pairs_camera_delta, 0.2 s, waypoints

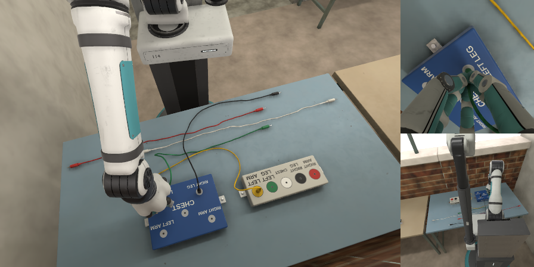R -122 200 595, 5 47 88, 96 -27 9, 3, tips 0 -7 147, 9 -2 149, 7 8 147, -7 9 147, -8 -2 151. Base. Camera 1522, -5 -46 -89

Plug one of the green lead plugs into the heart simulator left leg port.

position x=+1 y=+5 z=+13 rotation rx=+0.6 ry=+0.4 rz=-0.2 grip=-3 thumb thumb_x=+0 thumb_y=+6 thumb_z=-4 index index_x=-13 index_y=+3 index_z=-7 middle middle_x=-7 middle_y=-8 middle_z=-5 ring ring_x=+6 ring_y=-8 ring_z=-5 little little_x=+14 little_y=+4 little_z=-7 | base forward=+0 left=+0 turn_left=+0.0
